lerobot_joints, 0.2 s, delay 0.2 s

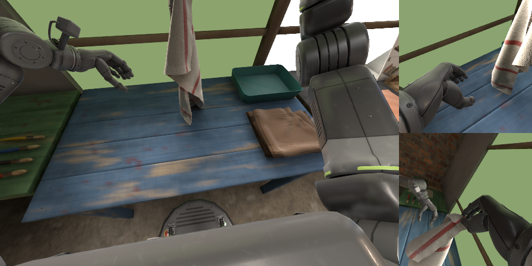R joints 101 16 -32 56 94 -84 -18, 575 -49 1312, 9 52 -85, 40 77 51, 0, tips 17 46 122, 20 60 126, 4 55 124, -12 51 121, -28 53 109. L joints 82 56 -60 105 80 -64 48, 536 178 1050, 0 -45 -89, -99 13 -7, 52, tips 15 -14 124, 21 -80 125, 4 -80 126, -12 -81 122, -28 -82 109. Torso joints 259. Base. Head -8 52. Camera 101 -9 1336, 55 -9 -83, -14 -99 1
{"right_j1.pos": 101.3, "right_j2.pos": 16.5, "right_j3.pos": -31.7, "right_j4.pos": 56.4, "right_j5.pos": 94.2, "right_j6.pos": -83.8, "right_j7.pos": -17.8, "right_grip.pos": 0, "right_thumb_x.pos": 17.4, "right_thumb_y.pos": 46.3, "right_thumb_z.pos": 121.8, "right_index_x.pos": 20.4, "right_index_y.pos": 60.0, "right_index_z.pos": 126.2, "right_middle_x.pos": 4.2, "right_middle_y.pos": 54.5, "right_middle_z.pos": 123.9, "right_ring_x.pos": -12.4, "right_ring_y.pos": 50.8, "right_ring_z.pos": 121.4, "right_little_x.pos": -28.1, "right_little_y.pos": 52.7, "right_little_z.pos": 109.1, "left_j1.pos": 81.9, "left_j2.pos": 56.2, "left_j3.pos": -60.2, "left_j4.pos": 105.2, "left_j5.pos": 79.8, "left_j6.pos": -63.6, "left_j7.pos": 47.8, "left_grip.pos": 54, "left_thumb_x.pos": 15.1, "left_thumb_y.pos": -13.6, "left_thumb_z.pos": 124.4, "left_index_x.pos": 21.1, "left_index_y.pos": -80.3, "left_index_z.pos": 125.3, "left_middle_x.pos": 3.9, "left_middle_y.pos": -79.9, "left_middle_z.pos": 125.5, "left_ring_x.pos": -12.4, "left_ring_y.pos": -81.0, "left_ring_z.pos": 121.7, "left_little_x.pos": -27.9, "left_little_y.pos": -82.1, "left_little_z.pos": 109.4, "t1.pos": 258.8, "forward.pos": 0.0, "left.pos": 0.0, "turn_left.pos": 0.0, "pan.pos": -7.9, "tilt.pos": 52.0}

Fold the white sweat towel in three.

{"right_j1.pos": 99.9, "right_j2.pos": 17.6, "right_j3.pos": -34.1, "right_j4.pos": 65.5, "right_j5.pos": 88.2, "right_j6.pos": -79.0, "right_j7.pos": -6.6, "right_grip.pos": 0, "right_thumb_x.pos": 20.7, "right_thumb_y.pos": 77.2, "right_thumb_z.pos": 102.8, "right_index_x.pos": 19.1, "right_index_y.pos": 34.2, "right_index_z.pos": 114.5, "right_middle_x.pos": 4.8, "right_middle_y.pos": 45.8, "right_middle_z.pos": 119.4, "right_ring_x.pos": -12.4, "right_ring_y.pos": 50.7, "right_ring_z.pos": 121.5, "right_little_x.pos": -28.0, "right_little_y.pos": 52.7, "right_little_z.pos": 109.1, "left_j1.pos": 81.7, "left_j2.pos": 57.3, "left_j3.pos": -60.7, "left_j4.pos": 105.8, "left_j5.pos": 78.9, "left_j6.pos": -64.4, "left_j7.pos": 47.3, "left_grip.pos": 54, "left_thumb_x.pos": 15.2, "left_thumb_y.pos": -13.3, "left_thumb_z.pos": 124.4, "left_index_x.pos": 21.0, "left_index_y.pos": -80.6, "left_index_z.pos": 125.3, "left_middle_x.pos": 3.9, "left_middle_y.pos": -79.6, "left_middle_z.pos": 125.5, "left_ring_x.pos": -12.4, "left_ring_y.pos": -81.2, "left_ring_z.pos": 121.7, "left_little_x.pos": -27.9, "left_little_y.pos": -81.5, "left_little_z.pos": 109.3, "t1.pos": 258.9, "forward.pos": 0.0, "left.pos": 0.1, "turn_left.pos": 0.0, "pan.pos": -8.1, "tilt.pos": 52.0}
